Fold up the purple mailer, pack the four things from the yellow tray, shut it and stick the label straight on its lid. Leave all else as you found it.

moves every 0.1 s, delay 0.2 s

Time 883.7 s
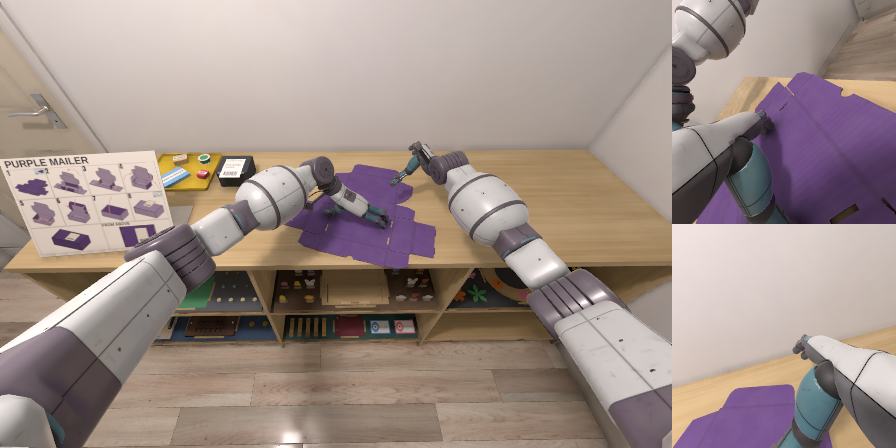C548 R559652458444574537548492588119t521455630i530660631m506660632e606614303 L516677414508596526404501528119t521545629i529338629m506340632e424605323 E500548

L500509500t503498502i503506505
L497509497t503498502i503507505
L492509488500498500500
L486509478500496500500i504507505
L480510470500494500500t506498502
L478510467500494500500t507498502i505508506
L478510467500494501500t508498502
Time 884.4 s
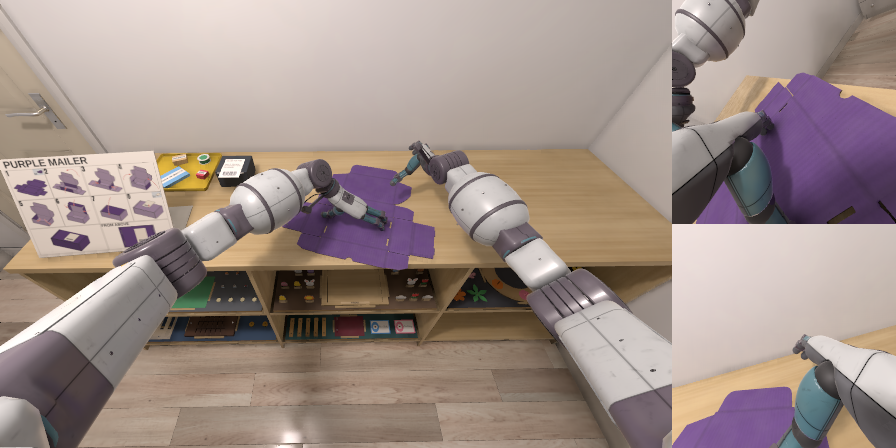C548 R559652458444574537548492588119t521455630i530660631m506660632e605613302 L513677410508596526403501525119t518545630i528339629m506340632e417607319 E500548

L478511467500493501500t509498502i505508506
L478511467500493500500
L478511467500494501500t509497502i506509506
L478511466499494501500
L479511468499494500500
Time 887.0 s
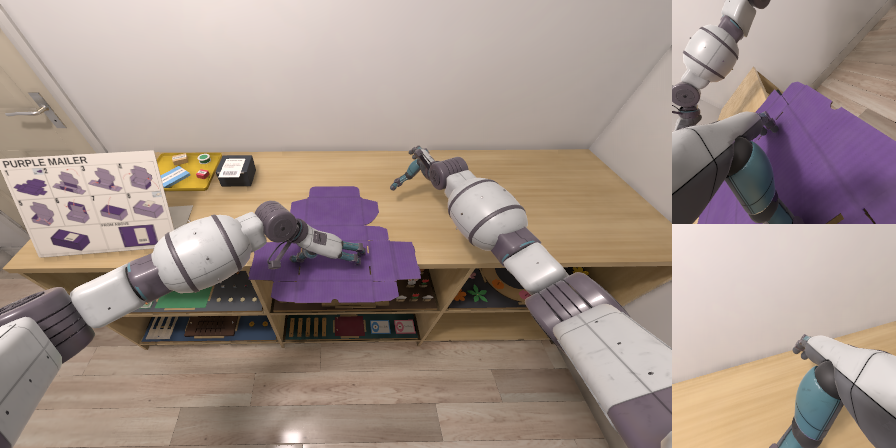C548 R560659456443573537548492588119t521455630i530660631m506660632e604616301 L494674366502596527400501503119t527543631i534349636m506340632e376612289 E500548

R503521497500501500500 L510502457i496494496
R502518498 L509501466i495494496
R501515498 L507501476
L503501488i499498498
R500505499
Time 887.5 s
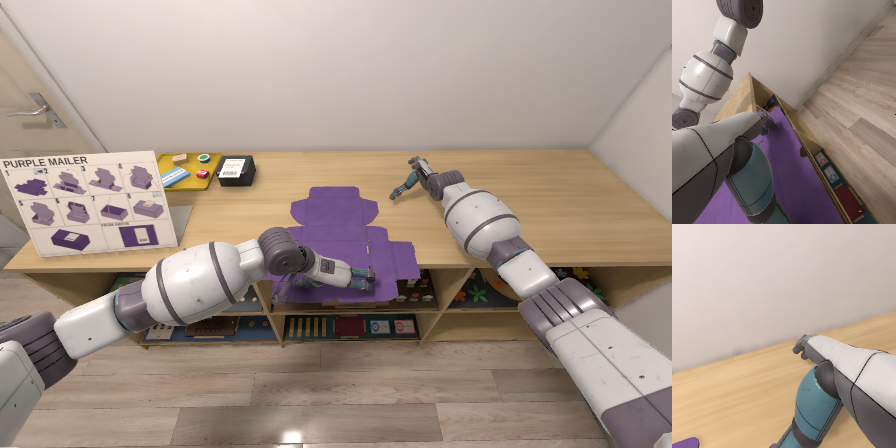C548 R561668456444574538549492587119t521455630i530660631m506660632e602618300 L499674347502596527400501502119t522544630i531342633m506340632e373615282 E500548

hold
hold
hold
hold
R500502499
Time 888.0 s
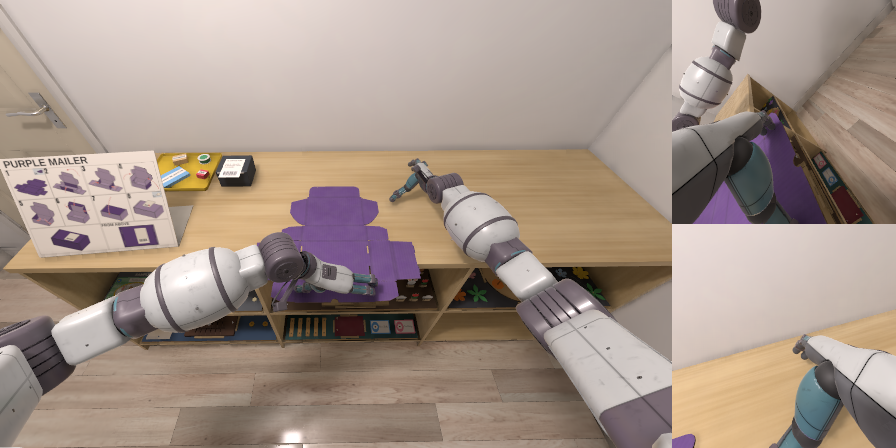C548 R561669455444574538549492587119t521455630i530660631m506660632e602618300 L499674344502596527400501502119t522544630i530340631m506340632e373616281 E500548

R500503499 L500502499
hold
hold
hold
R496504498 L501508499500499500500
R492507497 L501516497
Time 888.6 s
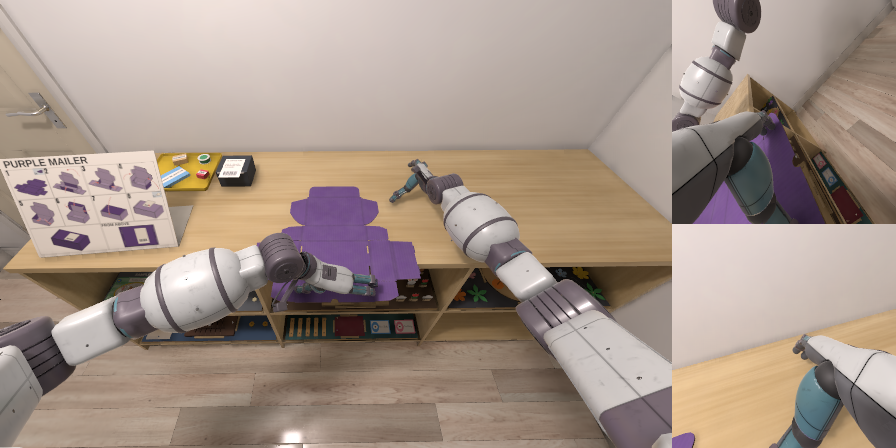C548 R561670455444574538549492587119t521455630i530660631m506660632e602618300 L499675344502596526400501502119t522544630i530340631m506340632e373616281 E500548

R490510496500499500500 L501519496500499500500
R492507497 L501517497501499500500
R495505498 L501510498501499500500
L500505498
hold
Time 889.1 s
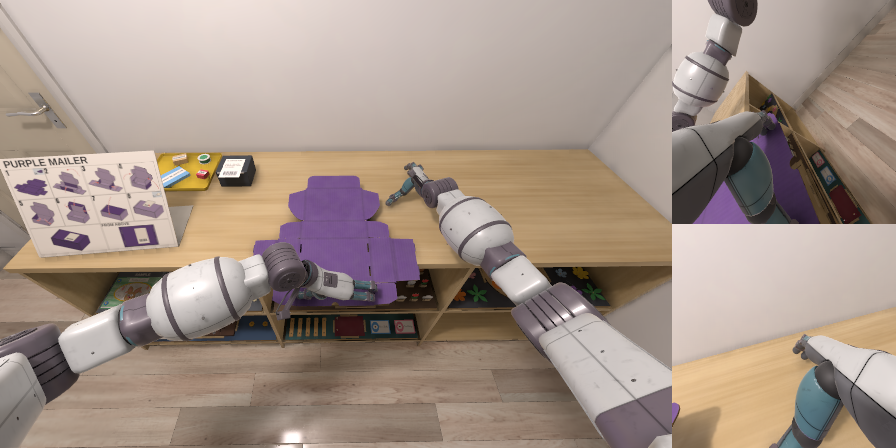C548 R557673454444574537548492587119t521455630i530660631m506660632e600620299 L500682342501596527400501500119t521544630i530340631m506340632e374618279 E500548

R499501499
R493501499
R485501500
R480500500 L500500500
R479501500e490503502
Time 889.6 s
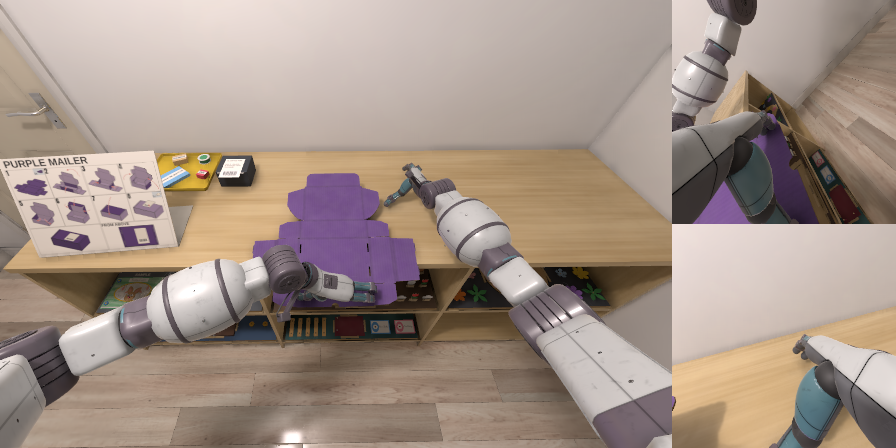C548 R554673454443574537548492587119t521455630i530660631m506660632e598622299 L500682342501596527400501500119t521544630i530340631m506340632e374619278 E500548

R482501500
R485500500
R491501499
R497500500
hold
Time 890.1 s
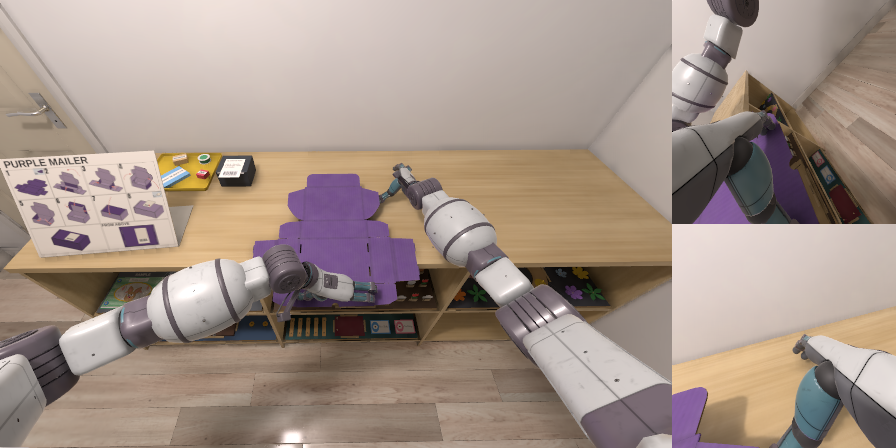C548 R546674454444574537548492587119t521455630i530660631m506660632e594623300 L500682342501596527400501500119t521544630i530340631m506340632e374619278 E500548

hold
hold
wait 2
R500499501 Lt500501500
hold
hold
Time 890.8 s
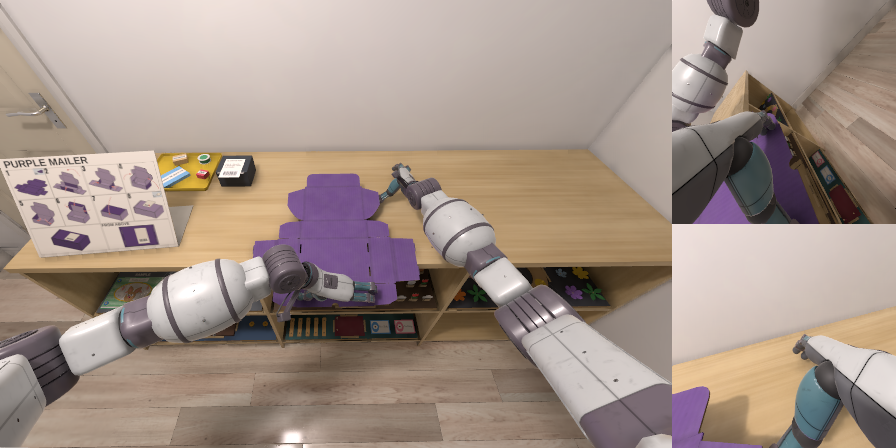C548 R545673454444574537548492587119t521455630i530660631m506660632e593623300 L500682342501596527400501500119t521545630i530340631m506340632e374619278 E500548

hold
R500500499 L500493500t499499500
R500499499 L500485501
R500498500 L499480503
L496481505501500500500
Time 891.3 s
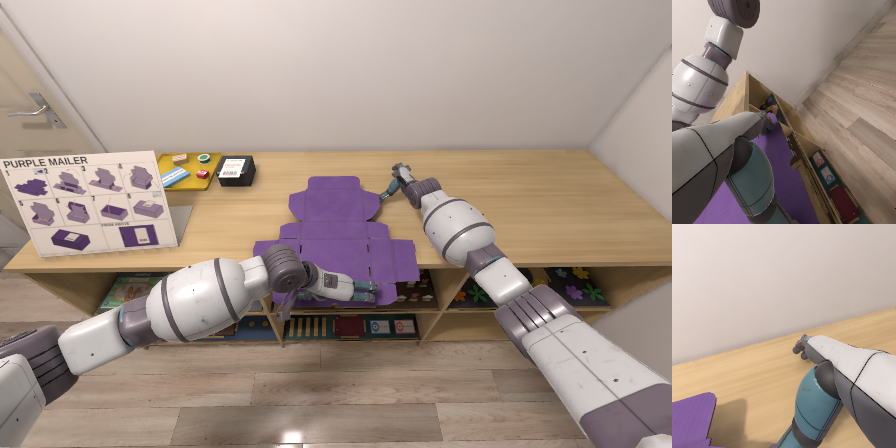C548 R545673454444574537548492587119t521455630i530660631m506660632e594623300 L500679343501596527400501500119t521545630i530340631m506340632e374618279 E500548

R499498500 L488485516503500500500t501500500
L479490526505500500500
R500498500 L473492533507500500500
R500499499 L470492535508500500500
R500498499 L470492537508500499500
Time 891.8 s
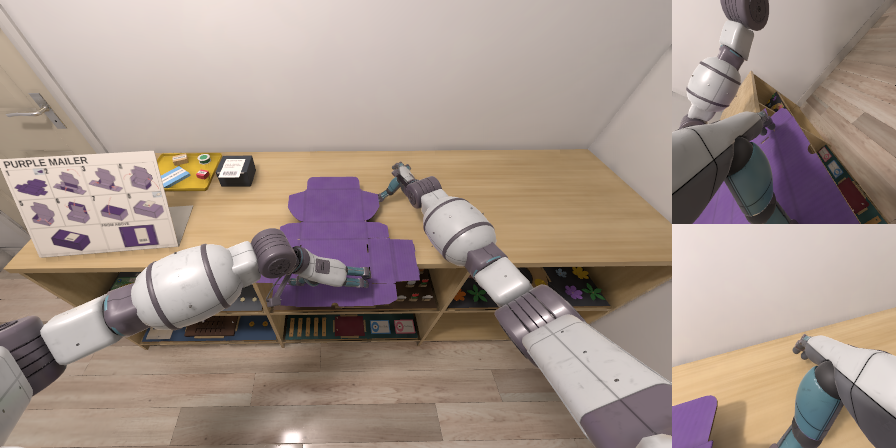C548 R545672454444574537548492587119t521455630i530660631m506660632e594623300 L493673351501595532400501500119t521545630i530340631m506340632e370614280 E500548

L471492536508500499500
R500499500 L473496532508500500500
R500499500 L477499527507500501500
R500498500 L481505520506500501500
R500498500 L484508515506499501500
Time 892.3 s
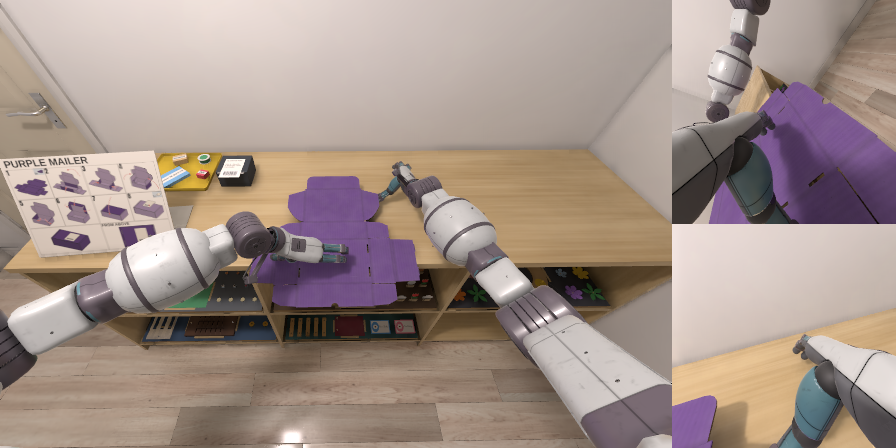C548 R545671453444574537548492587119t521455630i530660631m506660632e594623300 L479669369502589546400502500119t521545630i530340631m506340632e364606280 E500548

R500498500 L486511512506499501500
R500498499 L487511512506500501500
L488511511505500501500
R500499500 L490510509504500501500
L493506505
